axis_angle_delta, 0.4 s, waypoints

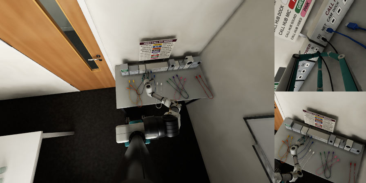R 707 -200 46, 90 0 -44, -44 0 -90, 5, tips 0 -9 198, 7 3 199, -10 4 199. Base. Camera 32 -15 1203, 36 -4 -93, -13 -99 0

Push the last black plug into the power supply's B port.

position: 0.9 -0.4 0.4; rotation: 0.10 0.57 0.81 2.0; gripper: 0.0; thumb: 0.0 0.0 0.1; index: -0.3 -0.1 -0.1; middle: 0.3 0.0 -0.1
base: 0.0 0.0 0.0
